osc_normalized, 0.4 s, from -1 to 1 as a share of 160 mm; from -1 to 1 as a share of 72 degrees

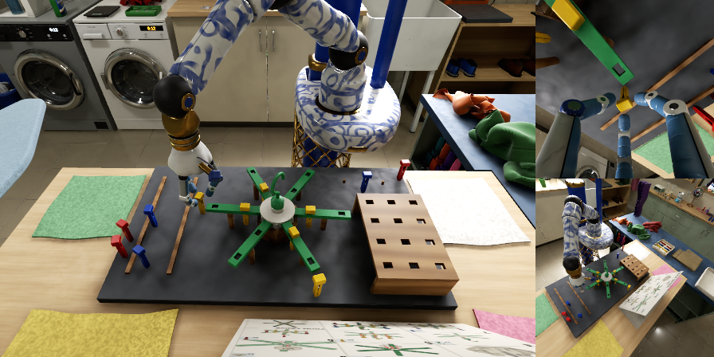R 467 -394 93, 0 0 -100, 26 -97 0, 32, tips 0 -23 147, 21 12 147, -21 12 147. Base. Camera 965 -214 614, -73 -2 -69, -2 100 -1

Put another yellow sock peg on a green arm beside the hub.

[0.001, -0.001, -0.029, 0.000, 0.000, 0.000, 0.66, 0.000, 0.035, 0.000, -0.031, -0.018, 0.000, 0.038, -0.019, 0.000, 0.000, 0.000, 0.000]
